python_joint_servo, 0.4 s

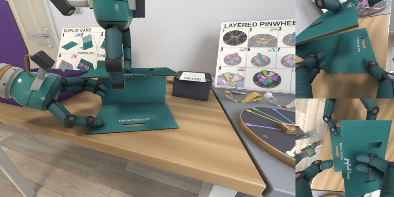R joints 130 56 -94 127 -88 76 -65, 408 -82 110, 17 -5 -98, 94 -30 18, 47, tips 0 -33 129, 12 31 130, -12 32 130. L joints 60 45 -40 104 -83 51 -162, 462 -29 35, -2 -88 -48, -91 22 -36, 86, tips 0 52 145, 12 -53 146, -12 -51 147. Torso joints 393. Base. Head -24 25. Camera 180 -37 171, 83 -37 -42, -41 -91 0
right.servo_j([2.263, 0.985, -1.644, 2.218, -1.537, 1.323, -1.132])
right.gripper.move(0.047)
right.move_thumb(0.000, -0.033, 0.129)
right.move_index(0.012, 0.031, 0.130)
right.move_middle(-0.012, 0.032, 0.130)
left.servo_j([1.046, 0.791, -0.691, 1.821, -1.448, 0.898, -2.830])
left.gripper.move(0.086)
left.move_thumb(0.000, 0.052, 0.145)
left.move_index(0.012, -0.053, 0.146)
left.move_middle(-0.012, -0.051, 0.147)
torso.move(0.393)
base.move(0.000, 0.000, 0.000)
head.move(-0.421, 0.440)

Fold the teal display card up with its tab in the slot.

right.servo_j([2.240, 1.117, -1.658, 2.326, -1.572, 1.319, -1.155])
right.gripper.move(0.046)
right.move_index(0.012, 0.032, 0.130)
right.move_middle(-0.012, 0.030, 0.131)
left.servo_j([1.036, 0.786, -0.701, 1.816, -1.474, 0.887, -2.853])
left.gripper.move(0.104)
left.move_thumb(0.000, 0.064, 0.144)
left.move_middle(-0.012, -0.061, 0.145)
